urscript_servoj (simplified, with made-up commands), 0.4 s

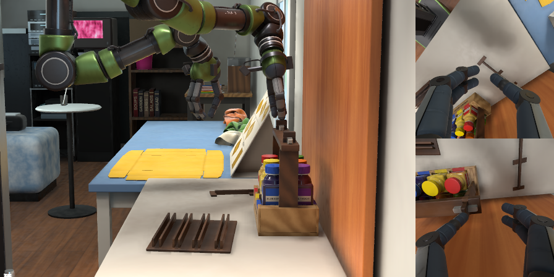R joints -40 51 37 -36 -108 -52, 616 134 240, 14 0 -99, 0 100 0, 56, tips 0 -37 146, 12 36 147, -12 36 146. L joints 6 -11 125 -22 -80 -148, 430 300 220, 0 0 -100, 75 66 0, 18, tips 0 18 145, 12 -17 147, -12 -17 146. Torso joints 773. Base. Camera 475 -1487 425, -2 99 -15, 100 2 0
right: servoj([-0.7023, 0.8956, 0.6443, -0.6324, -1.8807, -0.9080])
right: rq_move(142)
right: set_thumb([0.000, -0.037, 0.146])
right: set_index([0.012, 0.036, 0.147])
right: set_middle([-0.012, 0.036, 0.146])
left: servoj([0.1076, -0.1889, 2.1779, -0.3823, -1.3934, -2.5803])
left: rq_move(219)
left: set_thumb([0.000, 0.018, 0.145])
left: set_index([0.012, -0.017, 0.147])
left: set_middle([-0.012, -0.017, 0.146])
set_torso([0.773])
set_base([0.000, 0.000, 0.0000])

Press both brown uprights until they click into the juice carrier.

right: servoj([-0.7006, 0.9098, 0.5828, -0.6212, -1.8424, -0.8829])
right: set_index([0.012, 0.037, 0.147])
left: servoj([0.1086, -0.1839, 2.1725, -0.3815, -1.3942, -2.5814])
left: rq_move(218)
left: set_middle([-0.012, -0.016, 0.146])
set_base([0.000, 0.000, -0.0004])
